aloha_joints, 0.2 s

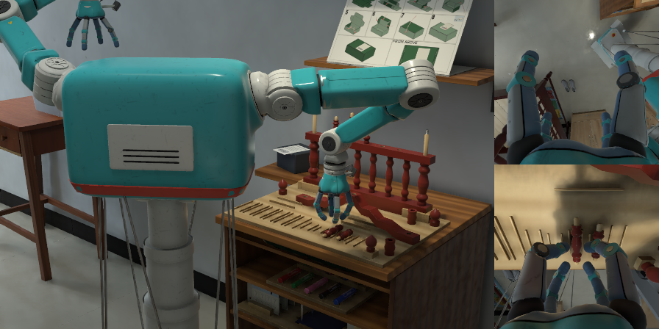R joints 22 97 -66 137 58 -55 -131, 212 -413 67, 0 0 -100, -99 -17 0, 33, tips 0 -23 123, 23 0 123, 0 23 123, -24 0 123. L joints 104 70 -65 87 -67 115 -44, 439 312 505, 0 0 -100, 0 -100 0, 126, tips 0 73 123, 73 0 123, 0 -73 123, -73 0 123. Torso joints 499. Base. Camera -1501 -368 746, 95 11 -30, 11 -99 -1
[1.822, 1.229, -1.132, 1.525, -1.169, 1.999, -0.760, 1.00, 0.000, 0.073, 0.123, 0.073, 0.000, 0.123, 0.000, -0.073, 0.123, -0.073, 0.000, 0.123, 0.390, 1.694, -1.159, 2.398, 1.016, -0.958, -2.289, 0.26, 0.000, -0.023, 0.123, 0.023, 0.000, 0.123, 0.000, 0.023, 0.123, -0.024, 0.000, 0.123, 0.499, 0.000, 0.000, 0.000]

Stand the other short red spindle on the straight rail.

[1.822, 1.229, -1.132, 1.525, -1.169, 1.999, -0.760, 1.00, 0.000, 0.073, 0.123, 0.073, 0.000, 0.123, 0.000, -0.073, 0.123, -0.073, 0.000, 0.123, 0.367, 1.648, -1.174, 2.355, 0.968, -0.941, -2.291, 0.27, 0.000, -0.023, 0.124, 0.024, 0.000, 0.123, 0.000, 0.024, 0.123, -0.024, 0.000, 0.123, 0.499, 0.000, 0.000, 0.000]
